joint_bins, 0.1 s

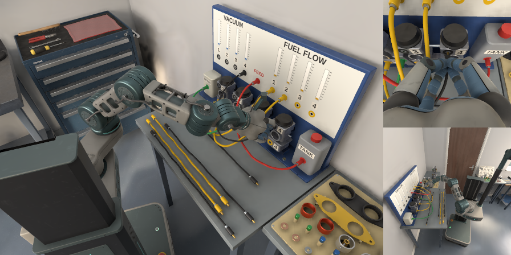R joints 39 94 45 67 -50 29 113, -23 -668 153, 25 -71 -66, -82 20 -54, 4, tips 0 -9 159, 10 0 160, 0 14 158, -13 0 159. Torso joints 549. Base. Camera -591 -283 800, 70 -14 -70, -26 -96 -7

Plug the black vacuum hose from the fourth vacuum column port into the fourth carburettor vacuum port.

129 127 128 127 128 128 128 0 128 128 128 128 128 128 128 128 128 128 128 128 128 128 128 128
